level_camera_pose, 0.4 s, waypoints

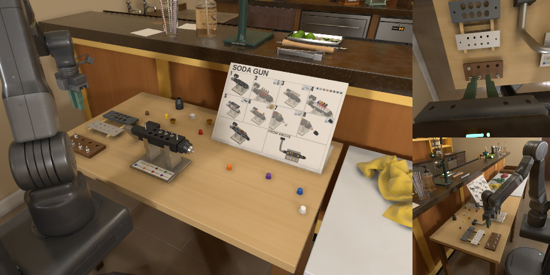R -472 477 978, 1 100 0, 85 -1 -52, 19. Base. Camera 1416, -1 54 84, 100 2 0
R382619495501600500585499448019 B500500500

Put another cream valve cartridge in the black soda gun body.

R370637499500600500585500448019
